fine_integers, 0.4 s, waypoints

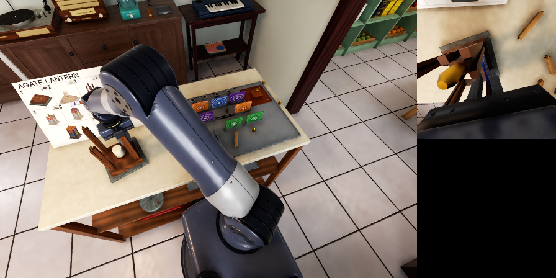R 501 316 125, 1 0 -100, 25 -97 0, 19. Base. Camera 8 132 757, 52 -18 -84, -33 -94 0
50051,31584,12453,31130,3989,140,1931,0,0,0

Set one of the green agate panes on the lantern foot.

50093,31321,19824,31134,3992,155,1931,2,10,1
